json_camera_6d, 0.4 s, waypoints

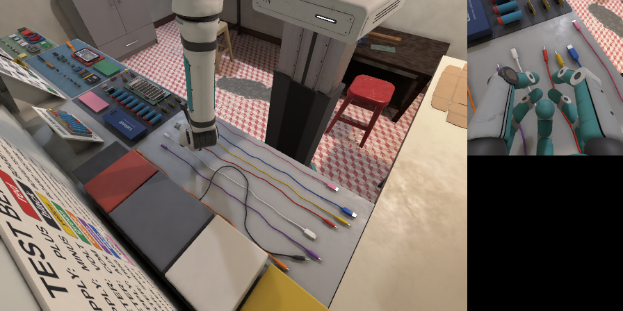R -159 -74 811, -31 -7 95, 80 52 30, 25, tips 0 -28 147, 28 -9 147, 7 10 146, 12 -17 93, -11 -4 146. Base. Camera 669, -3 -60 -80
{"arm": {"position": [-0.159, -0.074, 0.811], "rotation": [0.517, -0.850, 0.102, 0.799, 0.522, 0.297], "gripper": 0.025, "thumb": [0.000, -0.028, 0.147], "index": [0.028, -0.009, 0.147], "middle": [0.007, 0.010, 0.146], "ring": [0.012, -0.017, 0.093], "little": [-0.011, -0.004, 0.146]}, "base": [0.000, 0.000, 0.000]}

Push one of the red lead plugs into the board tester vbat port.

{"arm": {"position": [-0.172, -0.094, 0.843], "rotation": [0.541, -0.841, 0.020, 0.766, 0.502, 0.401], "gripper": 0.025, "thumb": [0.000, -0.029, 0.147], "index": [0.028, -0.009, 0.147], "middle": [0.007, 0.010, 0.146], "ring": [0.012, -0.017, 0.094], "little": [-0.011, -0.004, 0.146]}, "base": [0.000, 0.000, 0.000]}
